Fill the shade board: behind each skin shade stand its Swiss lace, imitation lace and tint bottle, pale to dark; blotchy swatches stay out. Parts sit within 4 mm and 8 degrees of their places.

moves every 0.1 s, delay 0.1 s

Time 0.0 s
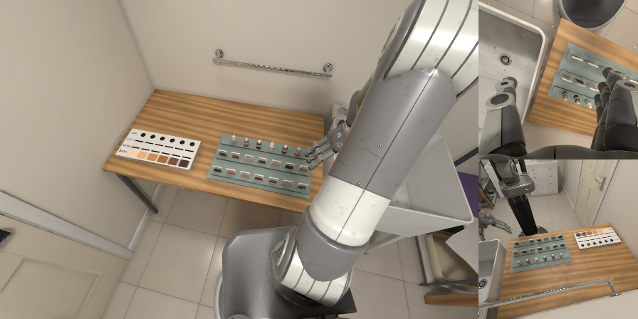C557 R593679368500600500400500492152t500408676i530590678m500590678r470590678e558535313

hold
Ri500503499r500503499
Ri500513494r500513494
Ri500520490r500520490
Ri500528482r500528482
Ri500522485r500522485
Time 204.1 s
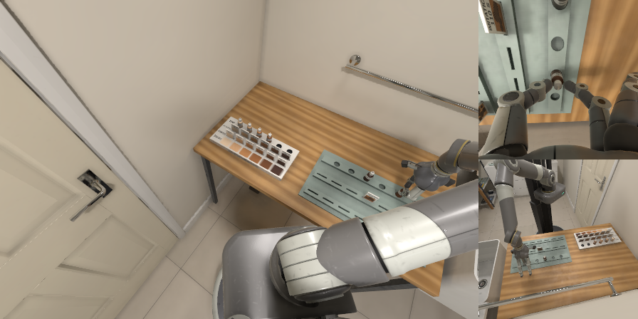C557 R674703346505600506557492582020t500477675i530623659m500521678r470625657e619571285

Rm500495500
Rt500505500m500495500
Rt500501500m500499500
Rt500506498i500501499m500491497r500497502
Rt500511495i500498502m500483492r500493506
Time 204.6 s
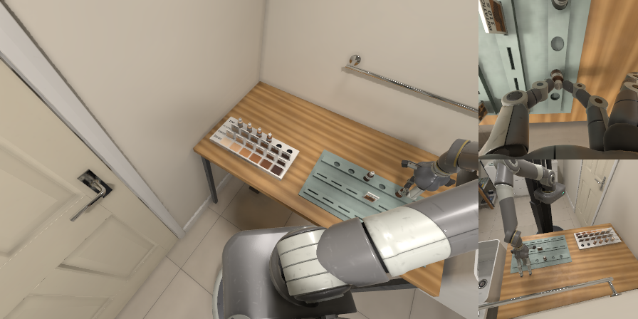C557 R674703346505600506557492582013t500481676i530622660m500517679r470624657e619571285

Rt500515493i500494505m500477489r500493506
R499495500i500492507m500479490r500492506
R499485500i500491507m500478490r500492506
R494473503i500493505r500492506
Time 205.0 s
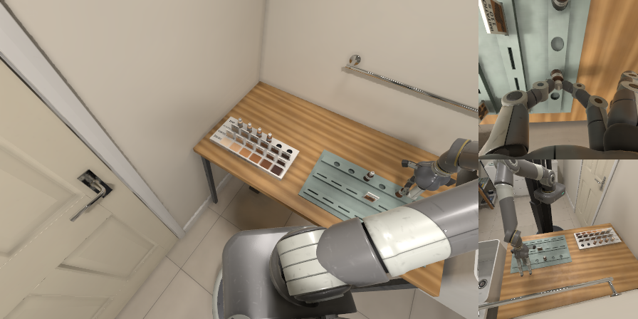C557 R674700346505600506557492582000t500488673i530613666m500506674r470615664e618569284

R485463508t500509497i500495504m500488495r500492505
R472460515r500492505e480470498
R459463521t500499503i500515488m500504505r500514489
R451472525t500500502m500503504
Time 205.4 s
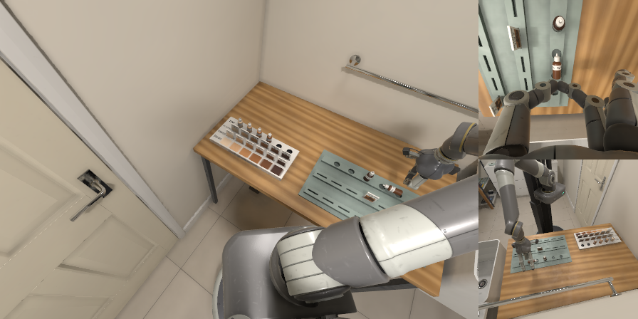C557 R662684352505600507557491582000t500488674i530610669m500507675r470609669e609557284

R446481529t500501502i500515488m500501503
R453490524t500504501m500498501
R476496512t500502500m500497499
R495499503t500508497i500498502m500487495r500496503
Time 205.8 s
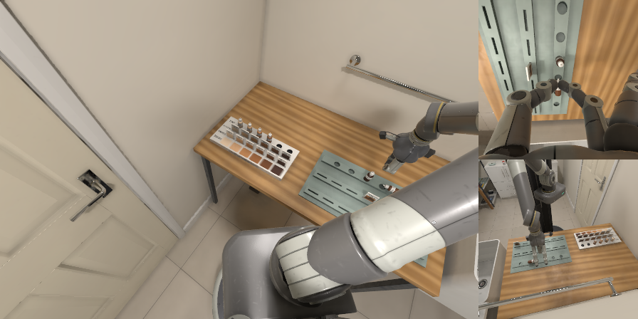C557 R644678361506600506557492582000t500488677i530624657m500509679r470624657e601549289

Rt500508496i500491508r500493506
Rt500503498m500494498r500492506
Ri500492506r500492506
R500498500t500502499i500497502m500496498r500494504
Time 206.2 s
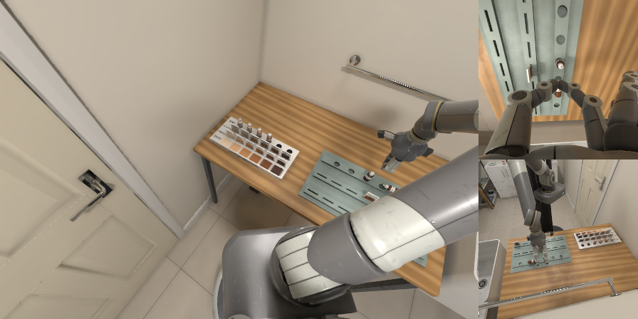C557 R644679361505600506557492582000t500488676i530616665m500507678r470616663e601549290

R501492499t500498499i500502498m500501499r500500501
R505486498t500491500i500508494m500510500r500507495
R518488493498500498500t500487500i500510492m500515500r500510492
R530497489495500495500
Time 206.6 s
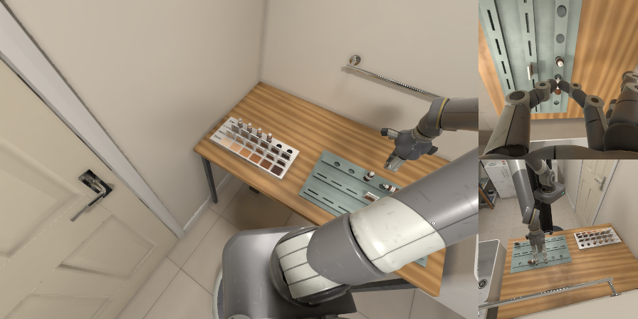C557 R648674360506600505557492582009t500482676i530621660m500515678r470619662e600548289

R529517489489499489500t500493500r500505496
R523534492484499482500t500498500m500503500r500503497e495515543
R514540497482499479500r500505496e492521552
R508539500483498479500e488525557
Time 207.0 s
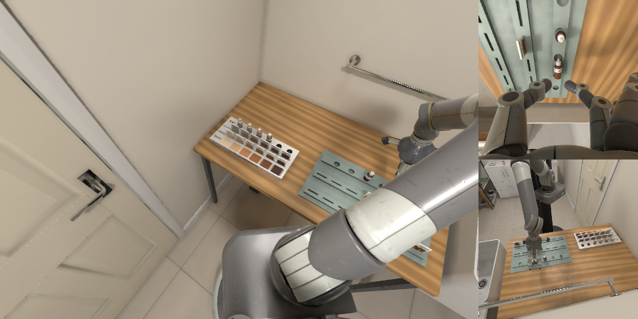C557 R659686355527595485555498584023t500476676i530625657m500522678r470622659e599554304

R504536500487498484500
R501532501492499490500
R501525499
R500517499499499498500
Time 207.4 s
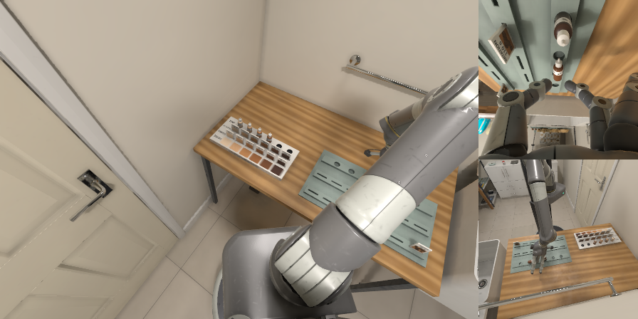C557 R661700355541587473554500584023t500476676i530625657m500522678r470624657e597564319

R499509500
hold
hold
hold
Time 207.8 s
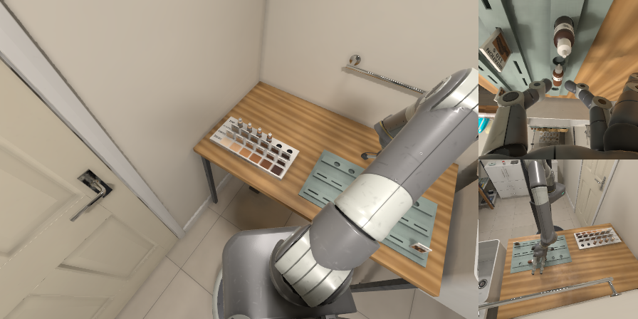C557 R660702355542587473553500585023t500476676i530625657m500522678r470624657e597566320

R501504500501501501500
R502508500502501502500
R502512499501501502500
R500514499
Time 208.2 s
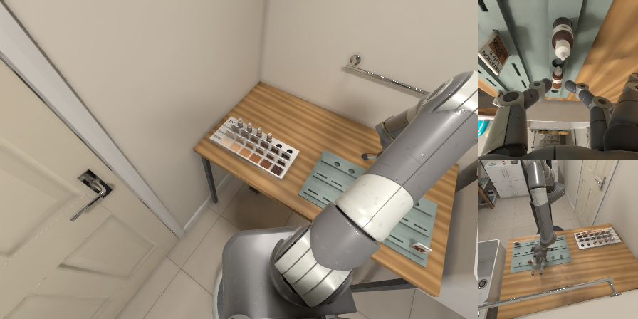C557 R661705355540588474554500584023t500476676i530625657m500522678r470624657e599568320

R500514500
R500512501
R500509500
R500506500
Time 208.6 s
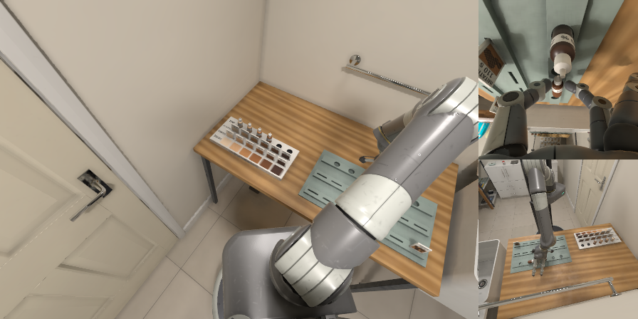C557 R661711355540588474554500584023t500476676i530625657m500522678r470624657e600572322

R499504500
R499503500
hold
hold
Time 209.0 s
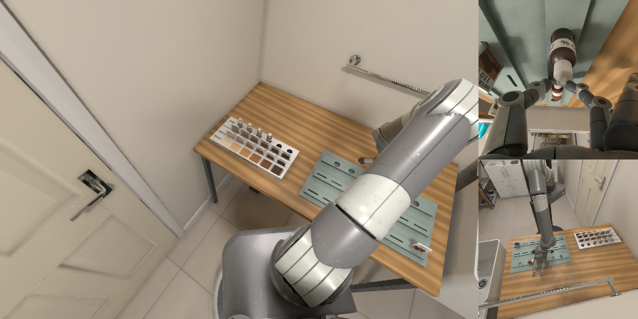C557 R661712355540588474554500584023t500476676i530625657m500522678r470624657e600573323

hold
Rt500505500m500495500
R500500500
Rt500505500m500495500
Rt500505500m500495500
Rt500505500m500495500
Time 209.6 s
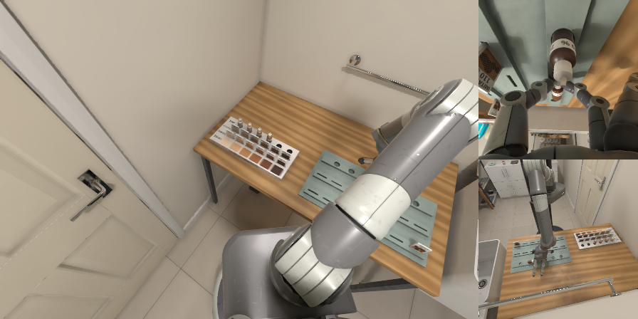C557 R661712355540588474554500584014t500481676i530625657m500518678r470624657e600573323

Rt500502499m500497499
Rt500507497i500497502m500489495r500497503
Rt500512494i500493506m500481491r500493506
R500498500t500514494i500492507m500479491
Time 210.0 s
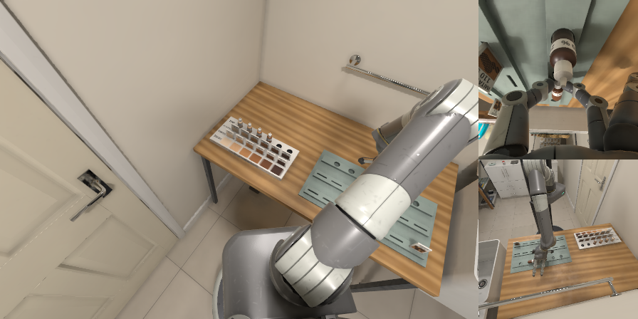C557 R661712355540588474554500584010t500481676i530622660m500515677r470622659e600573323

R500495500t500515494i500492506r500492506
R500493500i500492506r500492506
R500492500i500492506r500492506
R500489500i500492505m500480491r500492505e501493493
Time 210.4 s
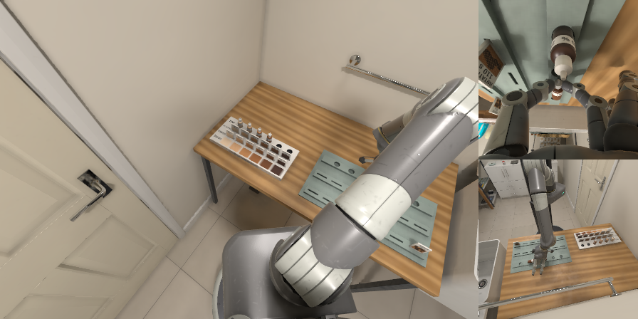C557 R661709355540588474554500584009t500482675i530612667m500515677r470613667e599571322

R500486500i500492505r500492505e500491492
R501483499i500496503r500493504
R500482500i500495503r500492504
R500480500
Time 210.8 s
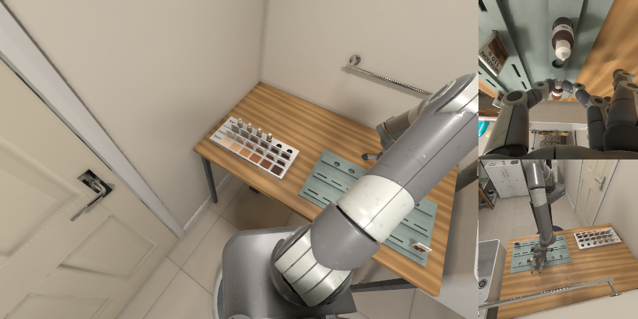C557 R661702355540588474554500584009t500482675i530607671m500515677r470604672e598566319

R499480500i500501499r500494503
R500480500r500494503
R500482500
R500486500
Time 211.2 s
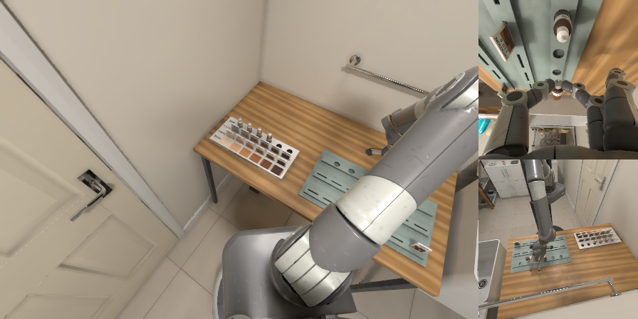C557 R661694355540588474554500584009t500482675i530602674m500515677r470596676e596561316

R500490500
R500493500
hold
hold
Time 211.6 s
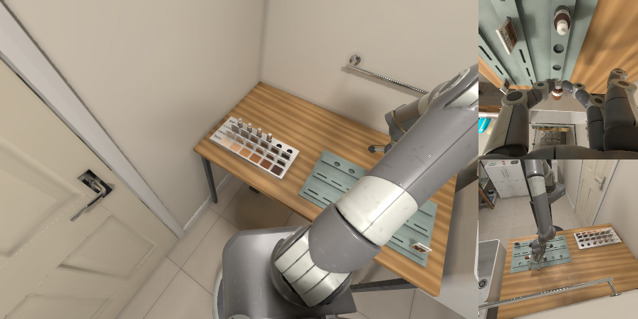C557 R661691355540588474554500584009t500482675i530603674m500515677r470595676e595559315

hold
hold
R498493501
R494487503
R480487510501500501500
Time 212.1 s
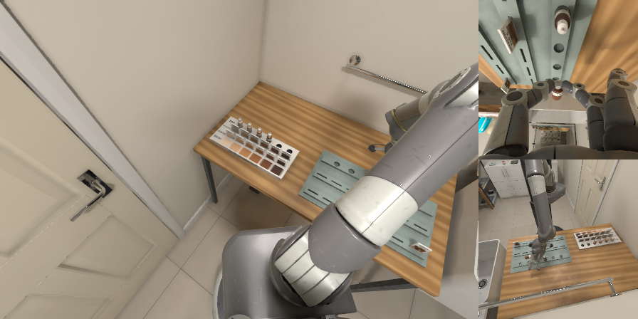C557 R660688355540588474554500584009t500482675i530603674m500515677r470595676e594557315

R466492517501499502500e489491502
R458495522501498505500e491493502
R455497522502498509500e495494498
R454498523504497514500
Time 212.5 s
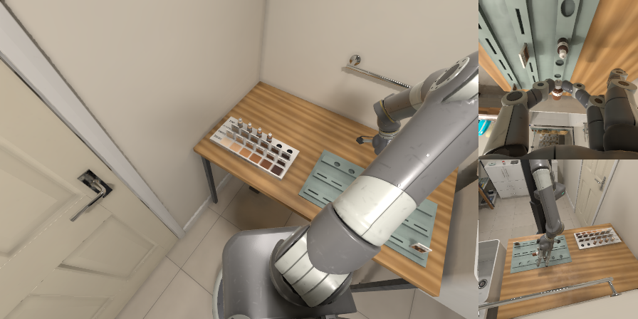C557 R642685364534591478552502585009t500482675i530603673m500515677r470595676e590553315

R455498523506496517500
R456499523507495521500
R455500522508494524500
R456500523509493526500e529514481
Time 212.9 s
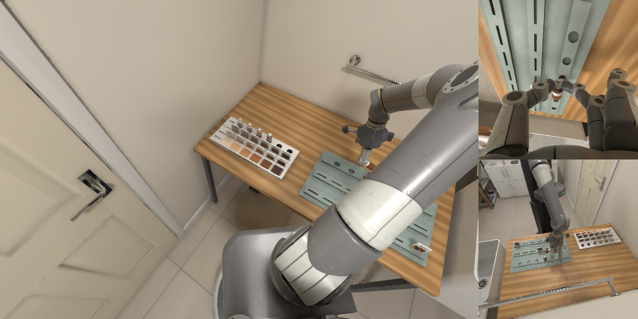C557 R621685375507599489543507590009t500482675i530603673m500515677r470595676e594554310

R457501523510493528500
R457502523510493529500
R457503524510493530500
R456504524510493530500
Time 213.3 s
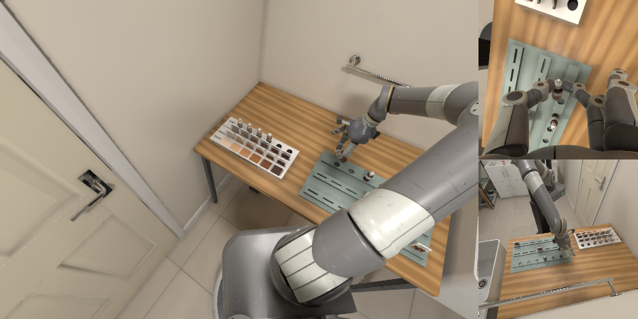C557 R601686385467594501529510595009t500482675i530603673m500515677r470595676e608566304

R456504524510493529500e533553496
R456506524510493527500e527556501
R456507524509494526500
R455509524508495523500
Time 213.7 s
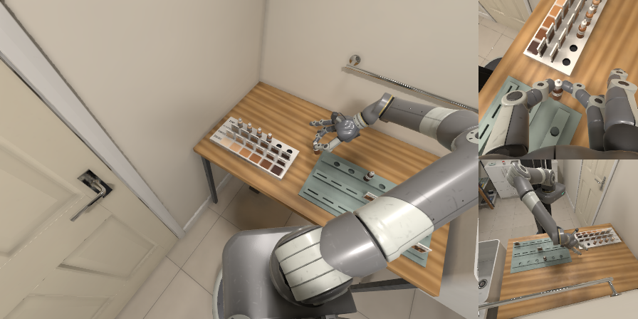C557 R580687396432573506515505599009t500482675i530603673m500515677r470595676e619588306

R455510524507496520500
R456511523506497516500
R459513521504498512500
R466514518503499507500
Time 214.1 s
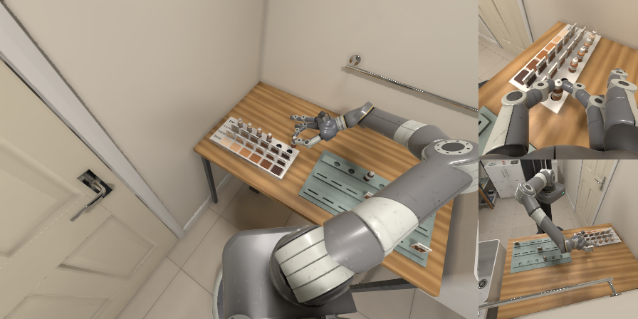C557 R561692406416554507508500600009t500482675i530603673m500515677r470595676e618607315

R474515514
R484514508
R493512503
R499507501e501509500
